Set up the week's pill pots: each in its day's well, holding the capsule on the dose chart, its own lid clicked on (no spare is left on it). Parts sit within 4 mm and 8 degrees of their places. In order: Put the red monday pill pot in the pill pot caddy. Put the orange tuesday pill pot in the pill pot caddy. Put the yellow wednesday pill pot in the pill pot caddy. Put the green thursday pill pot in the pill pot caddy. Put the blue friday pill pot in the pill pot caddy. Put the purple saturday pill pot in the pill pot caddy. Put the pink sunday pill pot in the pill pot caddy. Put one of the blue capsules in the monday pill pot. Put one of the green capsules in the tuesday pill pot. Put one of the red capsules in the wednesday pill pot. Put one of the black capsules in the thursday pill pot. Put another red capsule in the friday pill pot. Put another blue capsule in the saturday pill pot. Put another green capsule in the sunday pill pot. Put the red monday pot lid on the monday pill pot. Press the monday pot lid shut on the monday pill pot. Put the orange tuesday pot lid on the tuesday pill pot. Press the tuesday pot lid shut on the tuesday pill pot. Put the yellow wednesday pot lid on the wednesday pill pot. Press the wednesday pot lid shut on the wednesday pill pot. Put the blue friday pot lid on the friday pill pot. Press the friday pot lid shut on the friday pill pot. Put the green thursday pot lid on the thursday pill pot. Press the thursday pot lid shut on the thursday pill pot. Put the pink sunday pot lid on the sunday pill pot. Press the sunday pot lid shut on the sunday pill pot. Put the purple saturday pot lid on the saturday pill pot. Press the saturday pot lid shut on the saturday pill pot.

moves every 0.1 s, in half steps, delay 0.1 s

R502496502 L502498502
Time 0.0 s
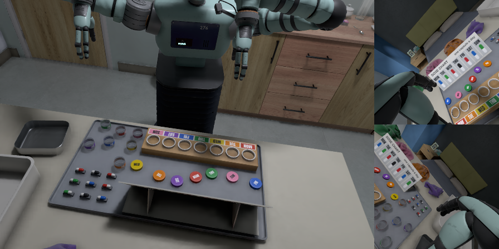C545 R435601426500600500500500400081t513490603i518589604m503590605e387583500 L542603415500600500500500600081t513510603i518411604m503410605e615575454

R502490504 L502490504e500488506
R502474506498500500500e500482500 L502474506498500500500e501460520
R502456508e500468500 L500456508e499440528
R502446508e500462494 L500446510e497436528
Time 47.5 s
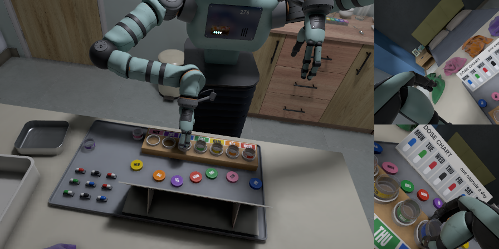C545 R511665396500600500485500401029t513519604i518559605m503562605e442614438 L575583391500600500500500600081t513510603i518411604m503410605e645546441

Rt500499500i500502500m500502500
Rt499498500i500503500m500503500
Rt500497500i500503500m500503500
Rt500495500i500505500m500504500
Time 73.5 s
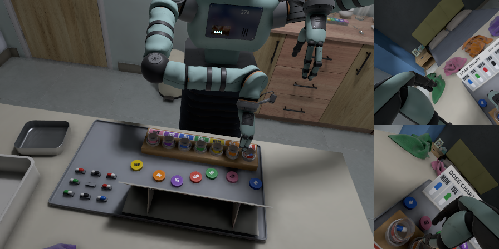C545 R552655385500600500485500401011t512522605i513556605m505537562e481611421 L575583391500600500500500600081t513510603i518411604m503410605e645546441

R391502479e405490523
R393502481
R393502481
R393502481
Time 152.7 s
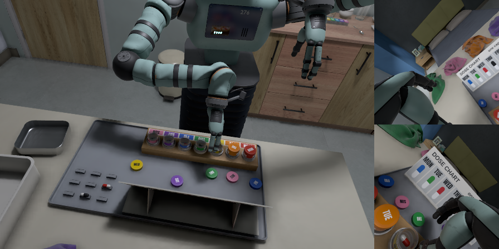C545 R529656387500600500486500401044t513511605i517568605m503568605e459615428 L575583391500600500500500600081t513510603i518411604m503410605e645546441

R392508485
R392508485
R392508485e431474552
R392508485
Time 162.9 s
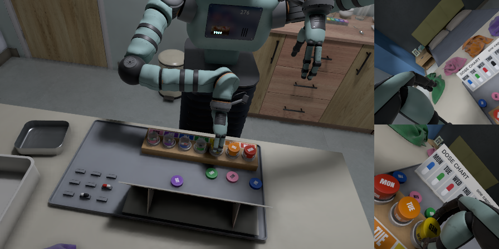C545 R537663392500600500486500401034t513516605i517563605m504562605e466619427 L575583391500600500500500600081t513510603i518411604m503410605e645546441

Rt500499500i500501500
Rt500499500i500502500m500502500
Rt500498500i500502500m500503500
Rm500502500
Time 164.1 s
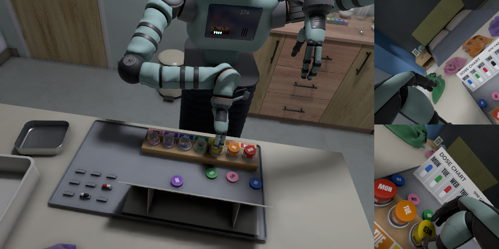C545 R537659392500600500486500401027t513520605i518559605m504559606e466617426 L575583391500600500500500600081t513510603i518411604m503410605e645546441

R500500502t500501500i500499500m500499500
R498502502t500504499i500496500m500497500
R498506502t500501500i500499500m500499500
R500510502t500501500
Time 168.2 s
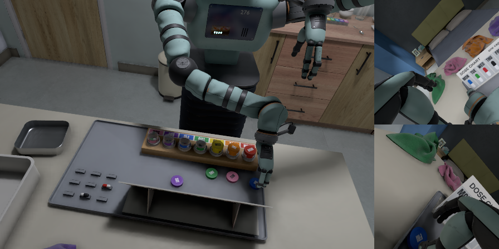C545 R568666364500600500485500401045t513510604i518568605m504568606e505615423 L575583391500600500500500600081t513510603i518411604m503410605e645546441

R498494506
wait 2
R498498502
hold
R496508502
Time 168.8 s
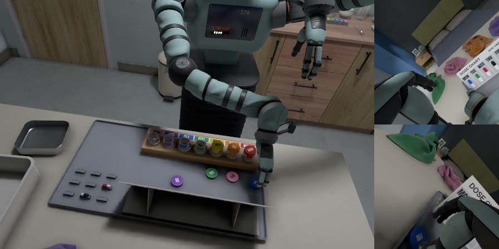C545 R568666365500600500485500401045t513510604i518568605m504568606e504615423 L575583391500600500500500600081t513510603i518411604m503410605e645546441

R494528504
R492538504e504510506
R494534502
R498524502t500506500i500495500m500495500
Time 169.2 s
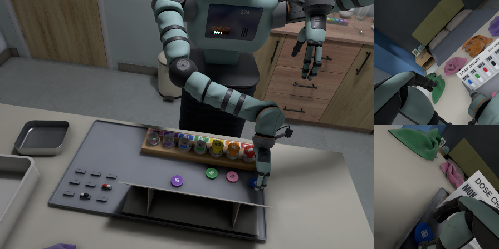C545 R567672365500600500485500401045t513510604i518568605m504568606e505617424 L575583391500600500500500600081t513510603i518411604m503410605e645546441

R498516504
R498508504i500495500m500494500
Rt500504500i500495500m500494500
Rt500499500i500500499
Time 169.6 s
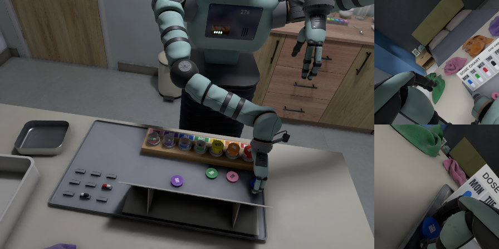C545 R567677365500600500485500401037t513515604i518564605m504564605e506618425 L575583391500600500500500600081t513510603i518411604m503410605e645546441

Rm500494500
Ri500501500m500494499
Rm500493499
Rt500502500m500498499
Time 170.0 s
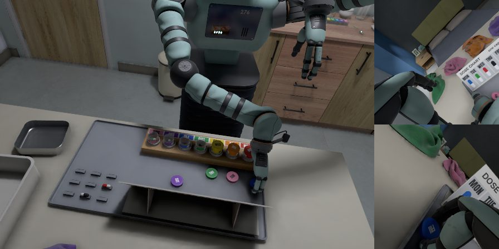C545 R567676365500600500485500401038t513513605i518565605m504562606e506618425 L575583391500600500500500600081t513510603i518411604m503410605e645546441

Rt500508499i500496500m500498499
Rt501513498i500493499m500496499
R498488502t501513498i500493499m500495499
R498470502t501512498i500493499m500493499
R490446506i500493499m500493498
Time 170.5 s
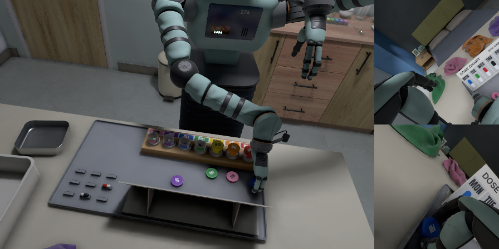C545 R567676365500600500485500401034t513516604i518563605m503562606e506618425 L575583391500600500500500600081t513510603i518411604m503410605e645546441

R476424515
R459420525t500512498e439478482
R439434534e422484486
R421454542e410496496
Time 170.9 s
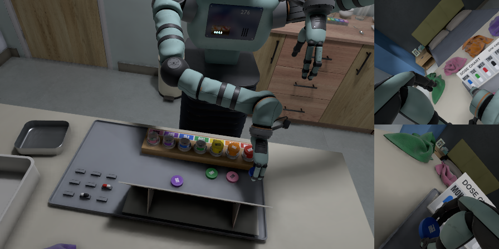C545 R562662368500600500485500401033t513515604i518563605m503561605e496614421 L575583391500600500500500600081t513510603i518411604m503410605e645546441

R411474548e404504507
R407488553e402506515
R405496553e403504523
R405498553
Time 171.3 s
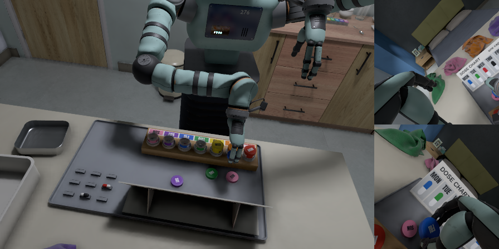C545 R544656377501600499485499401034t513515604i518562605m503561605e475614423 L575583391500600500500500600081t513510603i518411604m503410605e645546441

R405500553
R405502553
R407502553
R421506544
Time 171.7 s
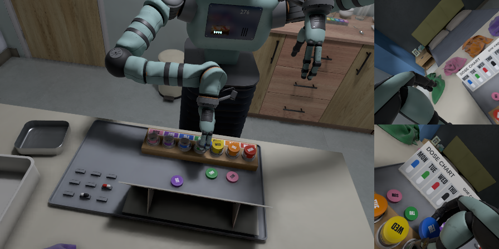C545 R523656389501600499485499401034t513515604i518562605m503561605e453614431 L575583391500600500500500600081t513510603i518411604m503410605e645546441

R445510532
R469510519
hold
hold
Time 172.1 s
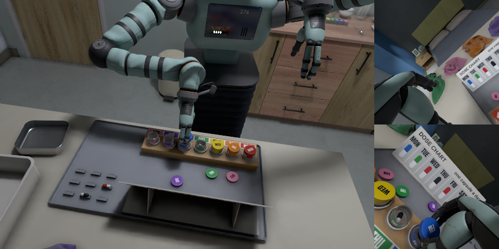C545 R510658396500600500485500401034t513515604i518562605m503561605e441613439 L575583391500600500500500600081t513510603i518411604m503410605e645546441

hold
hold
R496502496514500498500
R494508492526500497500
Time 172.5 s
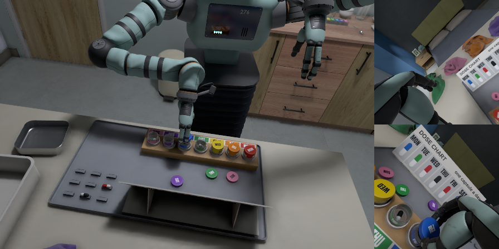C545 R510658396500600500485500401034t513515604i518562605m503561605e441613439 L575583391500600500500500600081t513510603i518411604m503410605e645546441

R496508492530500495500
R500506494528500495500
R502504500518500498500
R502500508504500500500
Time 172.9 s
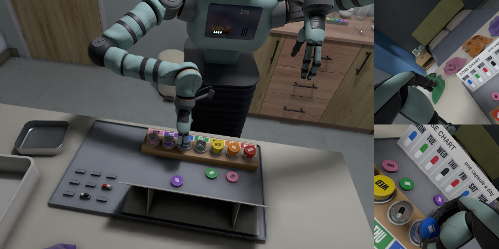C545 R509661394503598521485521403034t513515604i518562605m503561605e442611438 L575583391500600500500500600081t513510603i518411604m503410605e645546441

R500500510486500502500
R500502510474500503500
R502504510470500505500
R502502508470500505500
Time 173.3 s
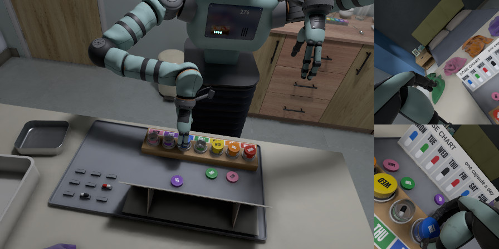C545 R509662395502599514485514402034t513515604i518562605m503561605e441613439 L575583391500600500500500600081t513510603i518411604m503410605e645546441

R502502502482500502500t499513498i499493499m501495499
hold
hold
hold
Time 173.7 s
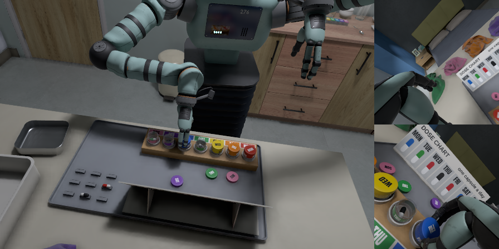C545 R509662395500600500485500401034t512515604i518562605m504561606e441616440 L575583391500600500500500600081t513510603i518411604m503410605e645546441

Rt500507499i500497499m500497499
Rt501500500i501500500m500499500
Rt500499500i500501500m500501500
Rt500499500i500502500m500502500
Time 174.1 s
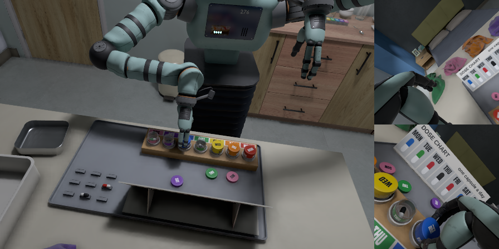C545 R509662395500600500485500401036t512514605i518563605m504561606e441616440 L575583391500600500500500600081t513510603i518411604m503410605e645546441

Rt500498500i499502500m500503500
Rt500498500i500503500
Rt500498500i500501500
Rt500499500m500502500
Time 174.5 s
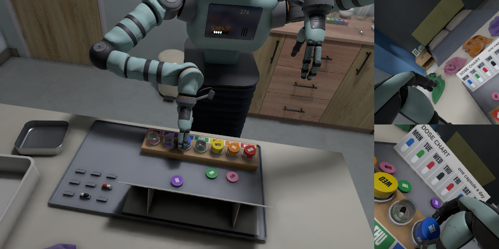C545 R509663395500600500485500401041t512512605i518566605m504564606e441616440 L575583391500600500500500600081t513510603i518411604m503410605e645546441

R500492502t501500500
R500480502t501501500
R502478502t501506500i500494500m500493499
R506482502t500512500i500489500m500488499
R506488502t500509500i500491500m500492500
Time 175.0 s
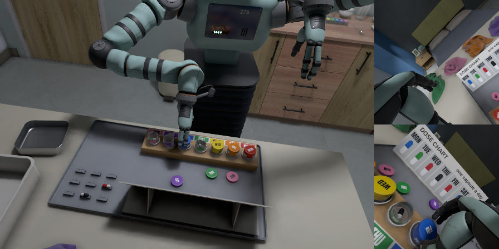C545 R509660395500600500485500401039t513513605i518564605m504564606e441614440 L575583391500600500500500600081t513510603i518411604m503410605e645546441

Rt500505499i500498499m500499499
R500500502t500501500i500498500m500499500
R500502502i500499500m500499500
R500504502t500504499i500496500m500497500
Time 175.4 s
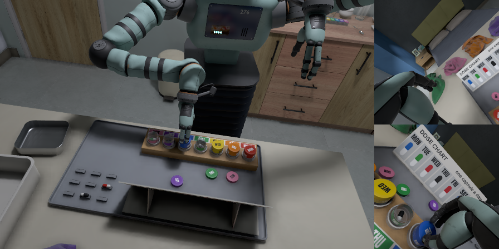C545 R510659395500600500485500401023t513522604i518557605m504557605e441614439 L575583391500600500500500600081t513510603i518411604m503410605e645546441

R500506502t500502500i500499500m500499500
R500510502t500502500i500499500
R500516502t500506499i500497499m500499500
R500522502t501511497i500494498m500497499
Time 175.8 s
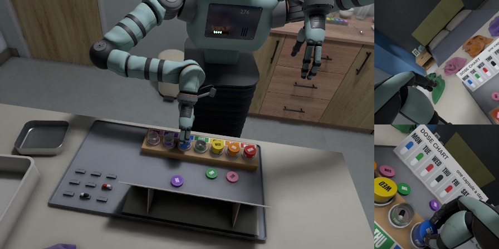C545 R510660395500600500485500401019t513523604i518554605m504555605e441615440 L575583391500600500500500600081t513510603i518411604m503410605e645546441

R500524502t501512497i500493498
R498526500
hold
R496516496t502507498i500501500
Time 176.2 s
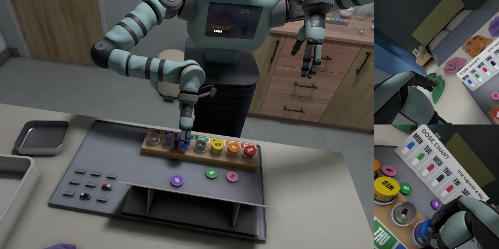C545 R511661396500600500485500401011t512527603i518548603m504553604e442615440 L575583392500600500500500600081t513510603i518411604m503410605e645546440

R496494496t502502500i500505501m500502501
R496484496t501496501i500509502m500505501
Rt500491502i500509502m500505501
hold
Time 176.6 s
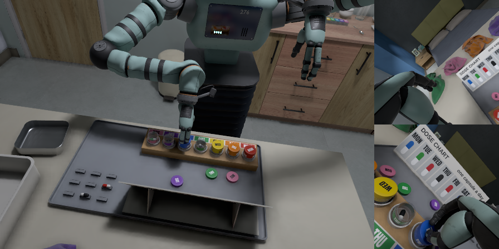C545 R510660395500600501485501401012t513529603i518552604m504554604e441615439 L575584390500600500500500600081t513510603i518411604m503410605e645546440

Rm500502501
hold
hold
hold
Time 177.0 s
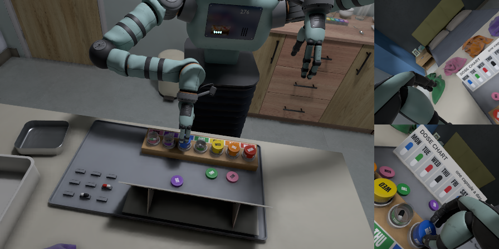C545 R510659396500600500485500401024t513521604i518558605m504558605e441614439 L575583391500600500500500600081t513510603i518411604m503410605e645546441

R502498498
hold
hold
hold
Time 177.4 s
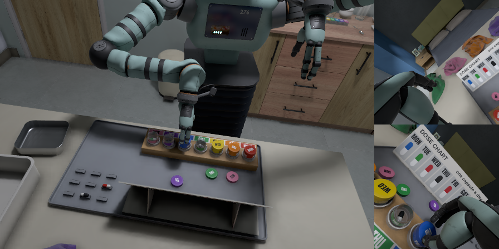C545 R510659395500600500485500401024t513521604i518558605m504558605e442614439 L575583390500600500500500600081t513510603i518411604m503410605e645546441

hold
R506486494500504500500
R514476486500510500500t500497500i500503500m500503500
R529482473500520500500t500491500i500509500m500509500
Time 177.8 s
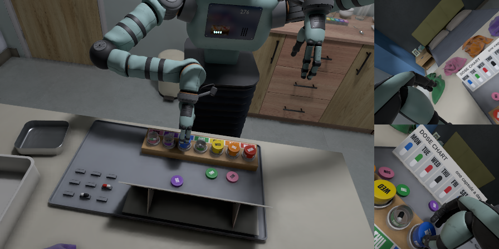C545 R511658395500600500484500401024t513521604i518558605m504558605e442614438 L575583391500600500500500600081t513510603i518411604m503410605e645546441

R543494461500528500500t500490500i500510500m500510500
R545502457498532500500
R543506461498534500500t500496500
R539510463500534500500
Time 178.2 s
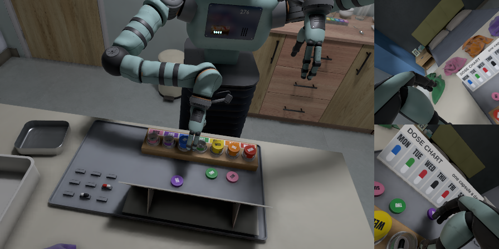C545 R519657386500600500465500406043t513512604i518567605m504568605e455615430 L575583390500600500500500600081t513510603i518411604m503410605e645546441

R539512463498532500500
R541518461498532500500
R541524461498532500500
R531528471498524500500
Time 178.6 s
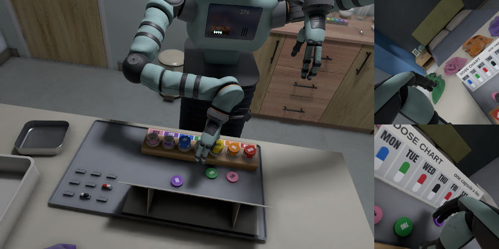C545 R528661377500600501442500419045t512510604i518568605m504569605e472616424 L575583391500600500500500600081t513510603i518411604m503410605e645546441

R518528484498514500500
R506516494
hold
R498496504500500498500
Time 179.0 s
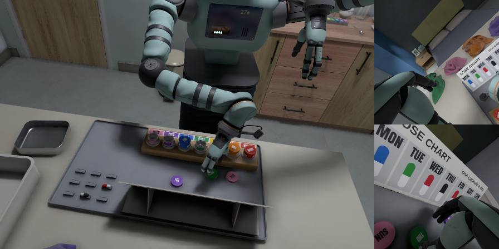C545 R533666372499600500432500427045t512510604i518568605m504569605e482618423 L575583390500600500500500600081t513510603i518411604m503410605e645546441

R498496502
R500500502
R500518504
R500536506
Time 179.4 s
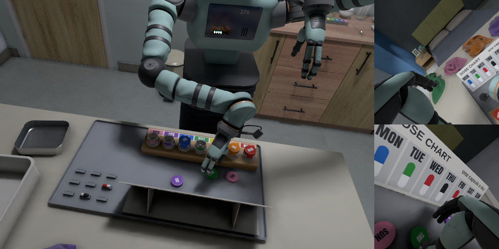C545 R533667372500600500432500427045t512510604i518568605m504569605e482618423 L575583391500600500500500600081t513510603i518411604m503410605e645546441

R500538506
R500530504t500504500i500497500m500497500
R500520504t500506500i500495500m500495500
R500512504i500495500m500495500
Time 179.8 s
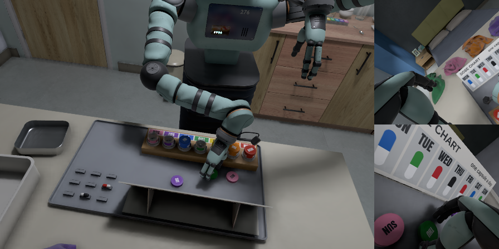C545 R533675373500600500432500427044t513511604i518568605m504568605e483622425 L575583391500600500500500600081t513510603i518411604m503410605e645546441

Rt500505500i500495500m500495500
Rt500499500i500495500m500499500
Rt501500500i500499500
Rt500505499i500498499m500498499
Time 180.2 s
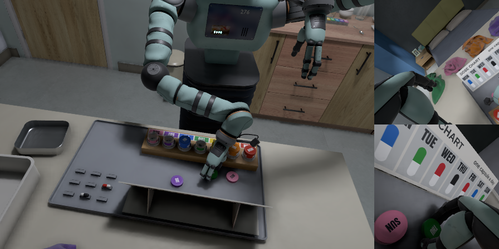C545 R533677373500600500432500427037t513514604i518563605m504565605e483622425 L575583391500600500500500600081t513510603i518411604m503410605e645546441

Rt501511498i500495499m500497499
Rt501513498i499493499m500496499
hold
Ri500492499m500495499
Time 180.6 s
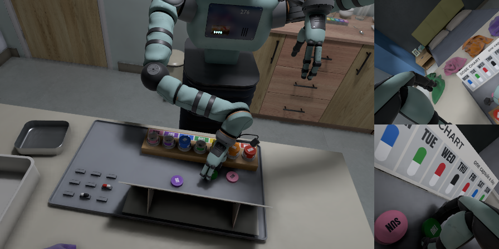C545 R533677373500600500432500427034t513517604i518563605m504564605e483622425 L575583391500600500500500600081t513510603i518411604m503410605e645546441

R498496502
R498480502500496500500t500510498e496486492
R498460502500492500500
R496442508500482500500
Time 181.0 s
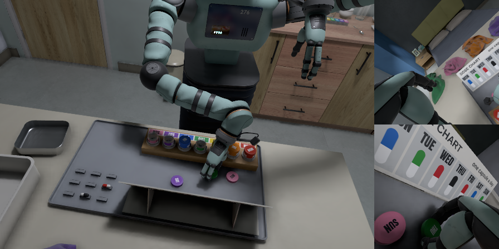C545 R533674373500600500434500425034t513517604i518562605m503564605e482621424 L575583391500600500500500600081t513510603i518411604m503410605e645546441

R494430512500472500500
R491434520500466500500
R487446528500466500500
R483462538502466500500
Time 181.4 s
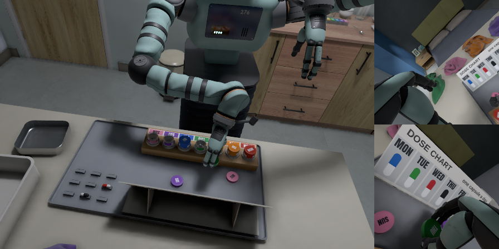C545 R532660376500600499452499412034t513517604i518562605m503564605e474615423 L575583391500600500500500600081t513510603i518411604m503410605e645546441

R479476547502466500500
R475488555500468500500
R474496561500468500500
R475506553502476500500
